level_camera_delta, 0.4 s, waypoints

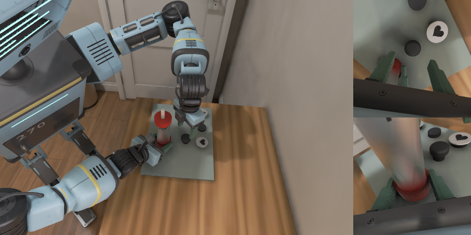R -24 703 463, 56 43 71, 79 0 -62, 58. L 61 639 472, -1 100 -1, 58 0 -82, 60. Base. Camera 733, 3 77 63, 100 -4 0

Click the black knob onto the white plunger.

R500500500500500500487 L503564501500493498500 B500500500
